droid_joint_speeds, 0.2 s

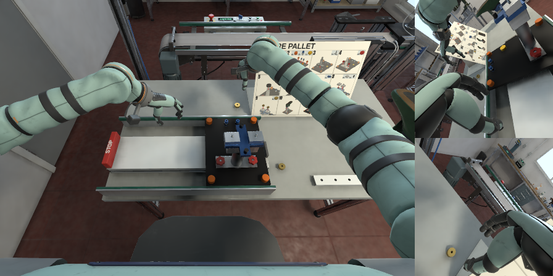R joints 63 27 -44 61 59 -75 53, 657 -132 173, -1 -2 -100, 99 12 -1, 52, tips 13 7 105, 20 72 105, 6 71 105. L joints 52 55 -53 108 90 -65 15, 462 121 191, 0 0 -100, -50 87 0, 46, tips 13 -10 105, 20 -68 106, 5 -69 105. Torso joints 318. Base. Head 0 54. Camera 95 0 654, 54 0 -84, 0 -100 0

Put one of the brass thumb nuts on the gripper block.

[0.09, -0.33, -0.04, -0.84, -0.33, 0.52, 0.03, 0.36, 0.000, 0.000, 0.000, 0.000, 0.000, 0.000, 0.000, 0.000, 0.000, 0.00, 0.00, 0.00, 0.01, -0.01, 0.00, 0.02, 0.43, 0.000, 0.000, 0.000, 0.000, 0.000, 0.000, 0.000, 0.000, 0.000, 0.000, 0.000, 0.000, 0.00, 0.00, 0.00]
